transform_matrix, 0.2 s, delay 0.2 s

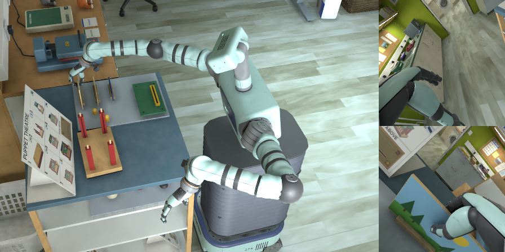R 717 -471 97, -1 0 -100, 100 -1 -1, 7, tips 13 29 105, 18 49 105, 3 49 105. L 462 402 204, 0 0 -100, -91 -42 0, 81, tips 13 10 103, 18 -89 104, 3 -90 105. Base. Camera 676 1229 1525, -20 -66 -72, -96 27 3
right matrix: 0.008 1.000 -0.006 0.717 1.000 -0.009 -0.001 -0.471 -0.001 -0.006 -1.000 0.097; gripper: 0.007; thumb: 0.013 0.029 0.105; index: 0.018 0.049 0.105; middle: 0.003 0.049 0.105
left matrix: 0.421 -0.907 0.000 0.462 -0.907 -0.421 0.001 0.402 -0.001 0.000 -1.000 0.204; gripper: 0.081; thumb: 0.013 0.010 0.103; index: 0.018 -0.089 0.104; middle: 0.003 -0.090 0.105
base: 0.000 0.000 0.000

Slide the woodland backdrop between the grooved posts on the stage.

right matrix: 0.009 1.000 -0.006 0.717 1.000 -0.009 0.000 -0.471 0.000 -0.006 -1.000 0.097; gripper: 0.000; thumb: 0.013 0.035 0.104; index: 0.018 0.043 0.105; middle: 0.003 0.045 0.105
left matrix: 0.421 -0.907 0.000 0.462 -0.907 -0.421 0.001 0.402 -0.001 0.000 -1.000 0.203
